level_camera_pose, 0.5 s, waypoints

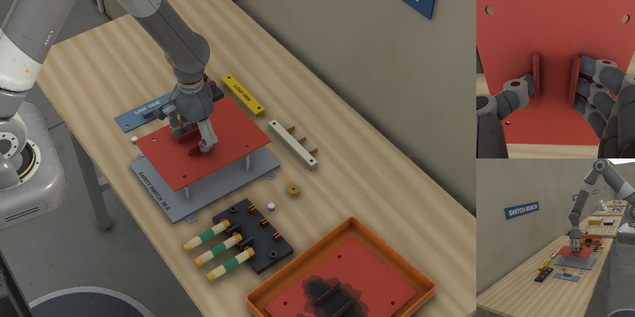R -153 1309 1214, 0 100 0, -56 0 83, 47, tips 0 -37 175, 30 34 178, 0 34 178, -30 34 178. Base. Camera 2293, -3 75 66, 100 4 0
R462827554500600500444500583047t500500500i500500500m500500500r500500500 B500500500

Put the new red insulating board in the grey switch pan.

R462830554500600500444500583032t500541483i500477494m500477494r500477494
